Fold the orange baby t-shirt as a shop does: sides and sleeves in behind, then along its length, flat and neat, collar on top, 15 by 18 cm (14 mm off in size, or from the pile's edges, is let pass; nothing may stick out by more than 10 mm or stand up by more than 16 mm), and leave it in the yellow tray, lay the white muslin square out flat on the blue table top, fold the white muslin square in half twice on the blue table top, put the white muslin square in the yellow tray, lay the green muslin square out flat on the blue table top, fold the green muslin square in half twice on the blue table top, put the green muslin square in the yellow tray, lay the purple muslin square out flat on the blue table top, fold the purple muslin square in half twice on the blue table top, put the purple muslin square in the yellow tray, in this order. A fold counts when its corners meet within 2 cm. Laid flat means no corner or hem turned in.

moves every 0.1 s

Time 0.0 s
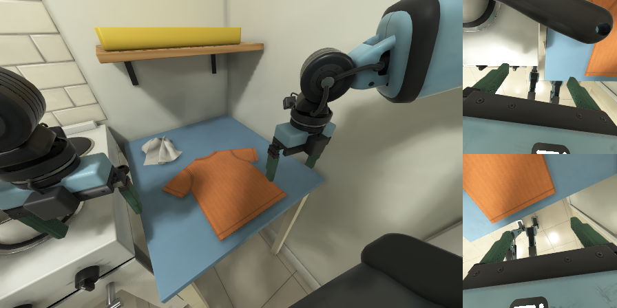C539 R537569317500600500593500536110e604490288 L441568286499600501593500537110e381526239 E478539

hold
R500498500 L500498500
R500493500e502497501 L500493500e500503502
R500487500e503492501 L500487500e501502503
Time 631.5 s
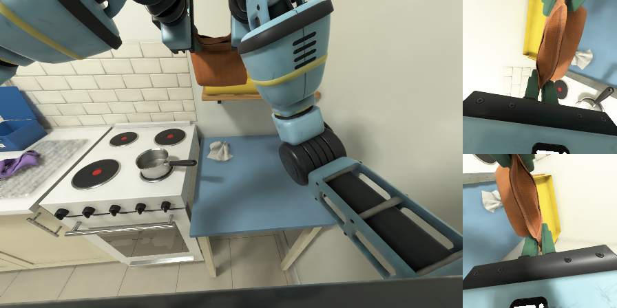C540 R503507371490548587501412548008e540550310 L478507372514548587499587452008e407514294 E497540

R495482503e500481500 L494482504
R495484503e503481500 L495484504
R496487503501501500500e504484500 L497487503501501500500
R498492502 L498492502
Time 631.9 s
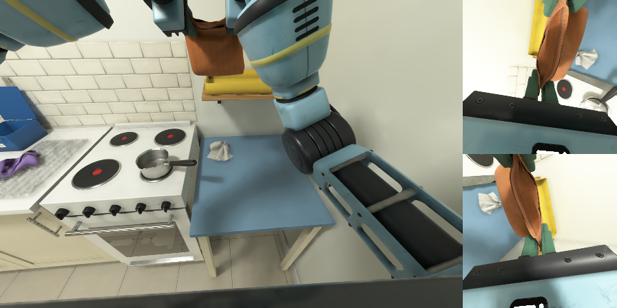C540 R501500373491547588501412547008e540542310 L477500373515547587499588453008e408511293 E497540

hold
hold
hold
hold
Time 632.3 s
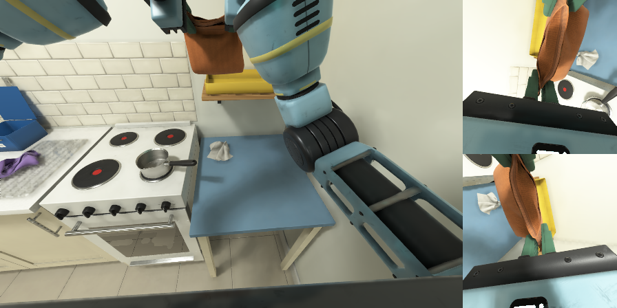C540 R501499373491547588501412547008e540542310 L476499374515546587499588453008e408511293 E497540

hold
hold
hold
R500506502 L500506503499500500500e502508506
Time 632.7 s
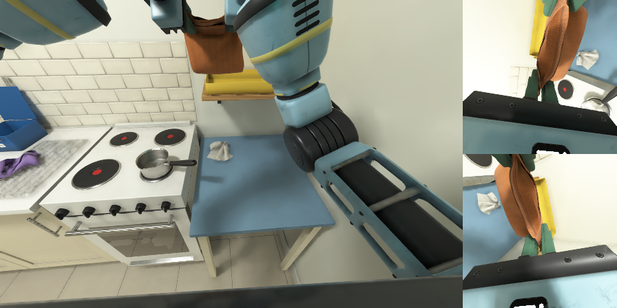C540 R501499373491547588501412547008e540542310 L476499374515546587499588453008e408511293 E497540

R500518506498500500500e506514510 L500519506498500500500e504529520
R500529508e509522518 L500530507498500500500e505547530
R501528505e508525520 L500529505e506551531
R500513497e506517517 L501514498e508541525
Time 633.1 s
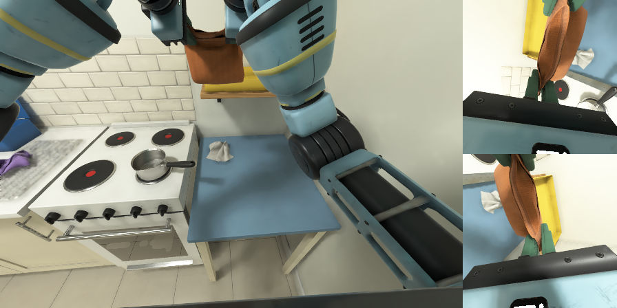C540 R501505369491549587501413550008e543546309 L476505370515549586499587450008e410524297 E497540

R500502491502500501500e505508512 L501502491503500501500e510531519
R501495490503500501500e505499506 L500494490e509518512
R500492494e504495501 L500492494502499500500e507505504
R500498499
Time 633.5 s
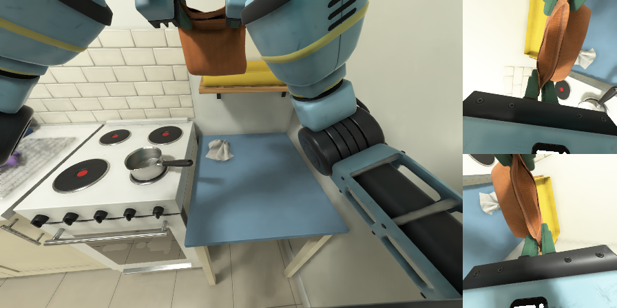C540 R502497359491546588502411546008e546538306 L477497360515546587498588453008e414524295 E497540

hold
hold
hold
hold
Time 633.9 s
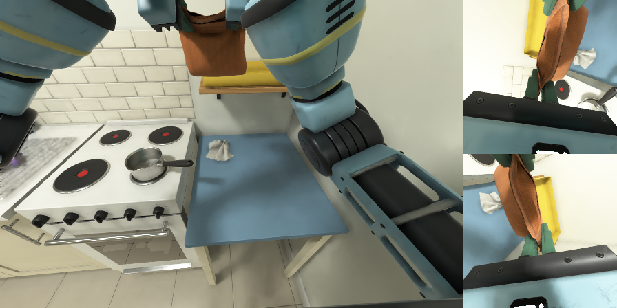C540 R502498359490546588502412547008e546539306 L477498360515546587499588453008e414525296 E497540

R500500500
hold
hold
L500500500
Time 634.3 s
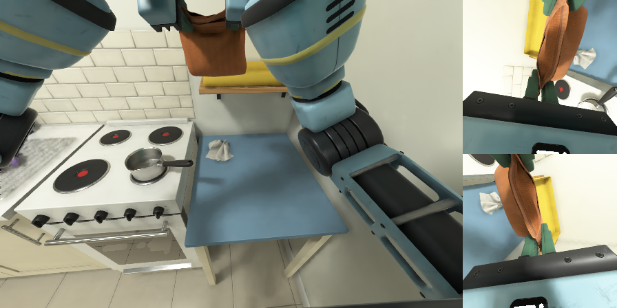C540 R502498359490546588502412547008e546539306 L477498360515546587499588453008e414525296 E497540

hold
hold
hold
B501500500
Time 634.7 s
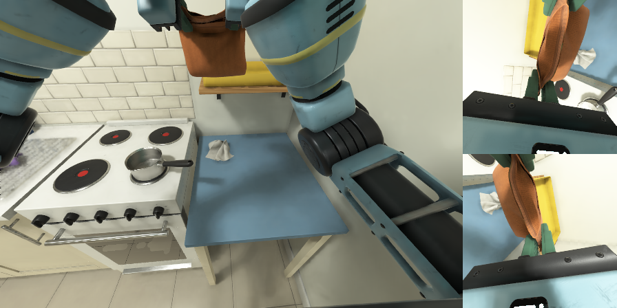C540 R502498359490546588502412547008e546539306 L477498360515546587499588453008e414525296 E497540

B507496502
B517490505
B530482509
B541476511
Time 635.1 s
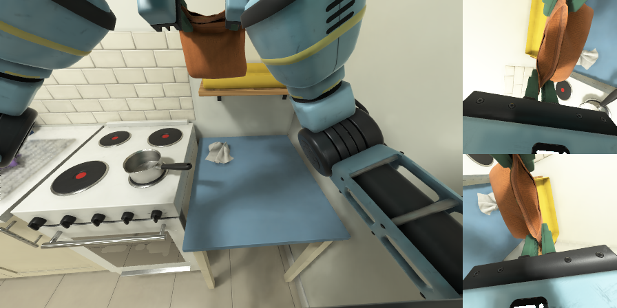C540 R502498359491546588501411546008e547539307 L477498360515546588499589454008e415525297 E497540

B549472513
B553470515
B553470515
B549472514
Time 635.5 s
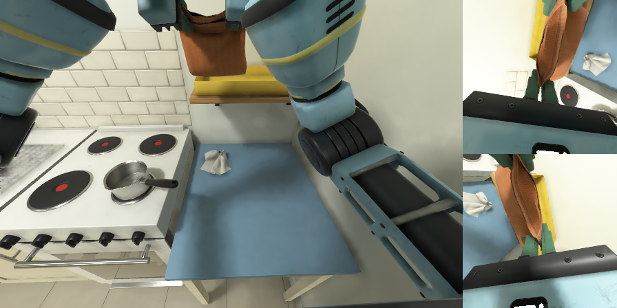C540 R502498359491547588502412547008e546539306 L477498360515546587499588453008e414525295 E497540

B543476512
B534481510
B522487506
B509494503
